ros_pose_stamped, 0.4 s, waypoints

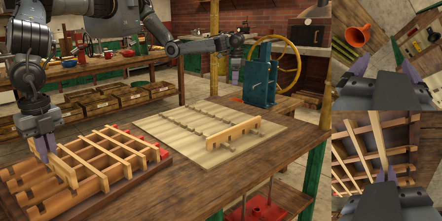R 195 -821 113, 0 0 -100, -46 -89 0, 11. L 607 117 68, 0 0 -100, 0 -100 0, 94. Base. Camera 661 -1262 435, -29 88 -36, 95 29 -6
right_pose: {position: {x: 0.1952, y: -0.8207, z: 0.1127}, orientation: {x: -0.971, y: 0.239, z: -0.001, w: 0.001}}
right_gripper: {position: 0.0113}
left_pose: {position: {x: 0.6070, y: 0.1173, z: 0.0679}, orientation: {x: -1.000, y: 0.000, z: 0.000, w: 0.000}}
left_gripper: {position: 0.0940}
base: {forward: 0.0000, left: 0.0000, turn_left: 0.000}

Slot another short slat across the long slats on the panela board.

right_pose: {position: {x: 0.1956, y: -0.8204, z: 0.0856}, orientation: {x: -0.971, y: 0.239, z: -0.001, w: 0.001}}
right_gripper: {position: 0.0003}
left_pose: {position: {x: 0.6070, y: 0.1176, z: 0.0682}, orientation: {x: -1.000, y: 0.000, z: 0.000, w: 0.000}}
